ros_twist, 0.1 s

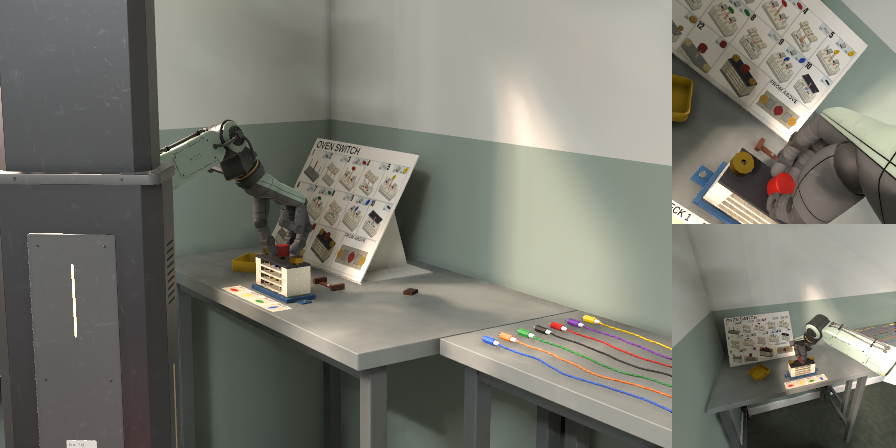R 450 -225 98, 1 -5 -100, 59 -81 5, 18, tips 19 37 148, 30 73 149, 8 76 149, -13 51 67. Base. Camera -1643 -488 545, 98 7 -19, 7 -100 0

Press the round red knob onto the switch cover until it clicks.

twist: {linear: {x: 0.000, y: 0.000, z: 0.000}, angular: {x: 0.00, y: 0.00, z: 0.00}}
gripper: {position: 0.003}
thumb: {thumb_x: 0.000, thumb_y: 0.000, thumb_z: 0.000}
index: {index_x: 0.000, index_y: 0.000, index_z: 0.000}
middle: {middle_x: 0.000, middle_y: 0.000, middle_z: 0.000}
ring: {ring_x: 0.000, ring_y: 0.000, ring_z: 0.000}
cmd_vel: {linear: {x: 0.000, y: 0.000}, angular: {z: 0.00}}
